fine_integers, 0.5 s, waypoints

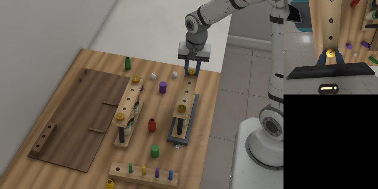R 372 -231 162, 0 1 -100, 99 11 0, 28. Base. Camera 274 777 1082, 19 -66 -72, -96 -27 -1
37219,-23066,16245,-20929,-23346,-101,2822,0,0,0

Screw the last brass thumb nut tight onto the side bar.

37175,-23087,16322,-30099,-8770,40,23,-2,-2,0
